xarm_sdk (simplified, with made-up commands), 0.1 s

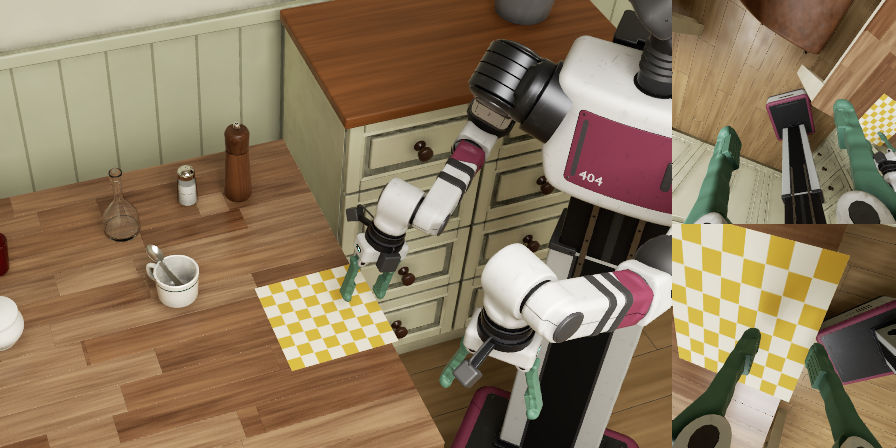R 135 -380 36, 18 -17 -97, -69 68 -25, 51. L 522 -66 388, 0 0 -100, 0 -100 0, 100. Camera 1413 52 1532, -66 -26 -70, -40 91 5
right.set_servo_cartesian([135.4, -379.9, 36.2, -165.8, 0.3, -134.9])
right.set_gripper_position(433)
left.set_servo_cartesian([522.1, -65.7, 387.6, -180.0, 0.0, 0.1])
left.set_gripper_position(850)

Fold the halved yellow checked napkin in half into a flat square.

right.set_servo_cartesian([119.3, -363.8, 34.9, -161.2, 0.0, -134.9])
right.set_gripper_position(323)
left.set_servo_cartesian([523.1, -66.1, 387.0, -180.0, 0.0, 0.1])
